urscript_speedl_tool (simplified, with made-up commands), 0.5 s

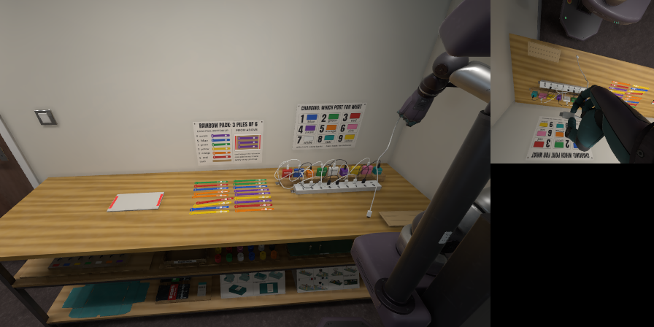R 614 285 824, 28 41 87, -28 90 -34, 2, tips 16 34 106, 19 57 109, 6 45 62, -10 42 56, -22 42 51. Base. Camera 823, 0 52 85, 100 0 0

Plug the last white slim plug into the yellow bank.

speedl(in_tool([0.031, -0.021, 0.024, 0.14, 0.48, 0.30]), a=5)
rq_move(255)
set_thumb([0.000, 0.000, 0.000])
set_index([0.000, 0.000, 0.000])
set_middle([0.000, 0.000, 0.000])
set_ring([0.000, 0.000, 0.000])
set_little([0.000, 0.000, 0.000])
set_base([0.000, 0.000, 0.000])
